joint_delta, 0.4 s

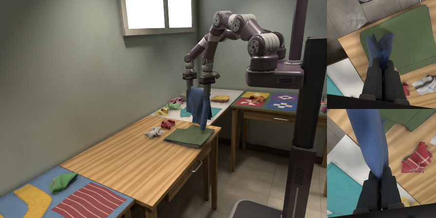R joints -2 69 9 52 1 49 34, 606 -167 1092, 1 1 -100, 54 84 2, 9. L joints -35 52 13 88 -2 27 4, 427 -60 1092, 1 1 -100, 55 84 2, 8. Torso joints 987. Base. Camera -107 1273 1485, 53 -79 -32, -84 -54 -7

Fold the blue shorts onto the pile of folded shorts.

R507461528546527445567496 L530492507510435484433496 B500500500
